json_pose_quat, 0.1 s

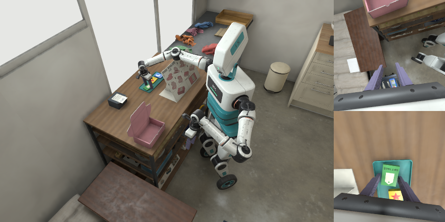R 476 -583 879, -16 -8 -98, 46 -89 0, 65. L 418 249 1041, 13 0 -99, -81 -57 -11, 45. Base. Camera 772 1000 2232, -19 -66 -73, -95 32 -4
{"right": {"position": [0.476, -0.583, 0.879], "rotation": [0.020, 0.968, 0.234, -0.086], "gripper": 0.065}, "left": {"position": [0.418, 0.249, 1.041], "rotation": [0.030, -0.885, 0.461, -0.060], "gripper": 0.045}, "base": [0.000, 0.000, 0.000]}

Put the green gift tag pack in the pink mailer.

{"right": {"position": [0.476, -0.583, 0.880], "rotation": [0.020, 0.968, 0.235, -0.085], "gripper": 0.062}}
